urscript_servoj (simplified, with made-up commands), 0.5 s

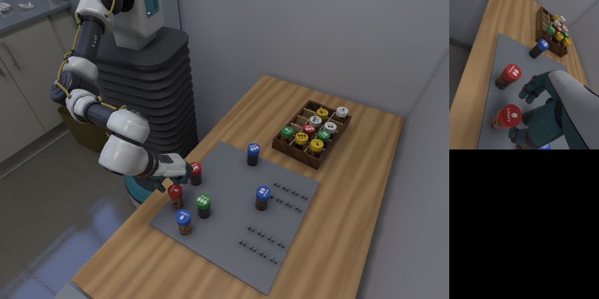R joints 25 62 71 92 -93 -72, 422 -542 117, 0 0 -100, 50 86 0, 49, tips 15 15 125, 23 78 125, 6 79 126, -10 40 66, -22 39 59. Torso joints 343. Base. Camera 737 -936 757, -26 64 -72, 93 37 0
servoj([0.4373, 1.0775, 1.2387, 1.6105, -1.6150, -1.2563])
rq_move(126)
set_thumb([0.015, 0.015, 0.125])
set_index([0.023, 0.078, 0.125])
set_middle([0.006, 0.079, 0.126])
set_ring([-0.010, 0.040, 0.066])
set_little([-0.022, 0.039, 0.059])
set_torso([0.343])
set_base([0.000, 0.000, 0.0000])

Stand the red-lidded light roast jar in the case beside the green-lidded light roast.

servoj([0.4309, 1.0333, 1.2024, 1.5687, -1.5957, -1.2961])
set_index([0.024, 0.079, 0.125])
